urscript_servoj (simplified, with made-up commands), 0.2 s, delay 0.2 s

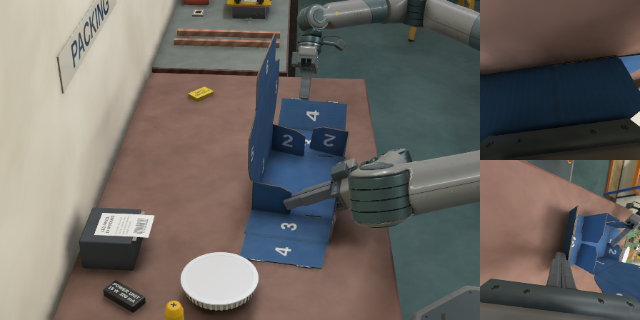R joints 86 53 -84 91 -61 70 -147, 638 -220 56, -1 62 -79, -1 79 62, 0. L joints 98 39 -122 140 14 -90 116, 611 181 38, 88 0 -48, -1 100 0, 2. Torso joints 529. Base. Camera 440 1559 1041, 17 -82 -54, -98 -20 0
right: servoj([1.5012, 0.9200, -1.4710, 1.5914, -1.0678, 1.2239, -2.5727])
right: rq_move(255)
left: servoj([1.7179, 0.6838, -2.1356, 2.4421, 0.2422, -1.5663, 2.0177])
left: rq_move(252)
set_torso([0.529])
set_base([0.000, 0.000, 0.0000])

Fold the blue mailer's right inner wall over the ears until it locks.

right: servoj([1.4722, 0.8724, -1.5040, 1.6127, -1.1459, 1.1714, -2.5206])
right: rq_move(245)
left: servoj([1.6856, 0.6725, -2.1539, 2.4272, 0.2016, -1.5830, 2.0332])
left: rq_move(255)
set_base([0.000, 0.000, -0.0008])
